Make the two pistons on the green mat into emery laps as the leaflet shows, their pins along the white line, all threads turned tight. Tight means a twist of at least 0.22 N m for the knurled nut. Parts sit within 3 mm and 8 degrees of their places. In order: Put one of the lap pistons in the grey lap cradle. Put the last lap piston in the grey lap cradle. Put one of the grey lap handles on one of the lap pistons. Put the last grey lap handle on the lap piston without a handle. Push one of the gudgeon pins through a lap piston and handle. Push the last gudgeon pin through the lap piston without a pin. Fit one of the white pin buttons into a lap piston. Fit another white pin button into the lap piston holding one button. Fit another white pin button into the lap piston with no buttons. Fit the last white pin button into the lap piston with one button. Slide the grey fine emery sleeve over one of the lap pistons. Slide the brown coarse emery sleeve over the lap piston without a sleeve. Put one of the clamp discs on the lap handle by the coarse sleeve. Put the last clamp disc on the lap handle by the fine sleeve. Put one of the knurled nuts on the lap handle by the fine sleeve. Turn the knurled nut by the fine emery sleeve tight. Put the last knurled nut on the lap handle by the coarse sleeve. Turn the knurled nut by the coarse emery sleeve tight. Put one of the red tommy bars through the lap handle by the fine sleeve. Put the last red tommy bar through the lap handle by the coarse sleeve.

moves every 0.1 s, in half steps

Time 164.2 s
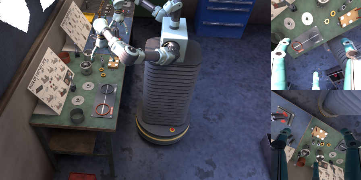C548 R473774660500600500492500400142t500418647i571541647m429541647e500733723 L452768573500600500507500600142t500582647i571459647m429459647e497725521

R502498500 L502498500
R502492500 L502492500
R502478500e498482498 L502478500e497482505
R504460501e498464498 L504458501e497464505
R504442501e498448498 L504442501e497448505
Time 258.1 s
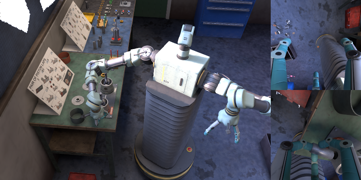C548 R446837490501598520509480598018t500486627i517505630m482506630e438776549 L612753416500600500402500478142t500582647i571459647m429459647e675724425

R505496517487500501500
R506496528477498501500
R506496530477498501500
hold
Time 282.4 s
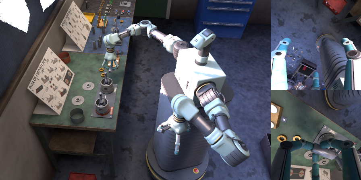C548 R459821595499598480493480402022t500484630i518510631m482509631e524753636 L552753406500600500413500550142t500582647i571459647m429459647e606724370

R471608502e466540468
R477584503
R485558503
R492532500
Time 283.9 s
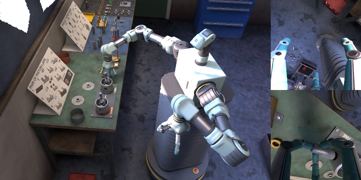C548 R455836595500600491493491401022t500484630i518510631m482509631e517759629 L552753406500600500413500550142t500582647i571459647m429459647e606724370

hold
R502496500
hold
hold
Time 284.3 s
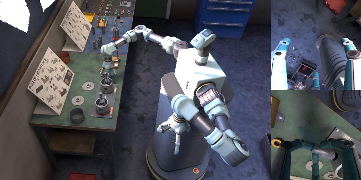C548 R455836595500600493493493400022t500484630i518510631m482509631e517759629 L553753406500600500413500550142t500582647i571459647m429459647e606724370

Ri480498487
hold
hold
R502496498i481498488
R501496496
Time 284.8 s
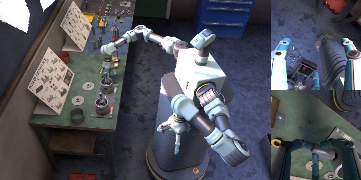C548 R455836595500600493493493400022t500484630i518510631m482509631e517759629 L552753406500600500413500550142t500582647i571459647m429459647e606724370

R502496492
R500498490
R500498488i481498487
R500496488
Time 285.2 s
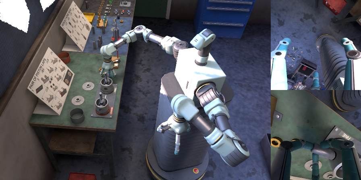C548 R455836593500600493493493400022t500484630i518510631m482509631e516759628 L552753406500600500413500550142t500582647i571459647m429459647e606724370

R502496488
R502496488i481498488
hold
R501496494
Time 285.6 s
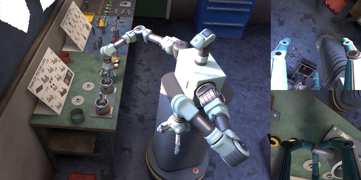C548 R455836592500600493494493400022t500484630i518510631m482509631e515759627 L553753406500600500413500550142t500582647i571459647m429459647e606724370

hold
hold
hold
R501496494
R502496488
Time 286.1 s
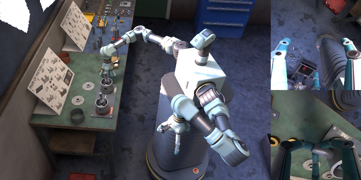C548 R454836591500600493493493400022t500484630i518510631m482509631e515759627 L553753406500600500413500550142t500582647i571459647m429459647e606724370

R500496480
R501496474
R500496471
R501496474
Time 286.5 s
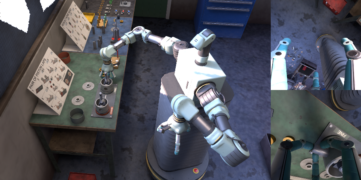C548 R454836587500600493493493400022t500484630i518510631m482509631e514759626 L552753406500600500413500550142t500582647i571459647m429459647e606724370

R500496480
R501496486
R502496492
hold
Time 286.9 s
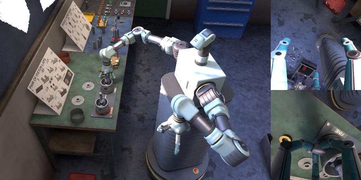C548 R454836584500600493493493400022t500484630i518510631m482509631e513760624 L553753406500600500413500550142t500582647i571459647m429459647e606724370

Rt500499500
hold
Rt500506495i485492490m514493490
hold
Ri505503498m495503498
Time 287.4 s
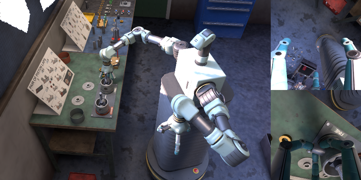C548 R454836584500600493494493400022t500483630i518509631m482508631e513760624 L553753406500600500413500550142t500582647i571459647m429459647e606724370

hold
Ri510507505m490506505
Ri510507505m490507505
Ri510507504m490507504
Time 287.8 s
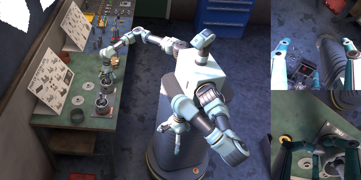C548 R454836584500600493494493400034t500489626i528516634m472515634e513760624 L553753406500600500413500550142t500582647i571459647m429459647e606724370

Ri511507503m489507503
Ri512506503m489507503
Ri512506502m488507502
Ri512507501m488507501
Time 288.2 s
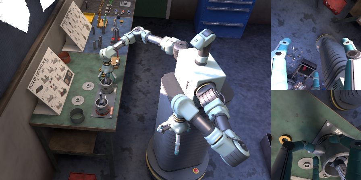C548 R454836584500600493493493400055t500489626i542524637m459523637e513760625 L553753406500600500413500550142t500582647i571459647m429459647e606724370

Ri510506501m489506501
Ri508505501m492505501
Ri506503501m494503501
Ri505503501m495503501
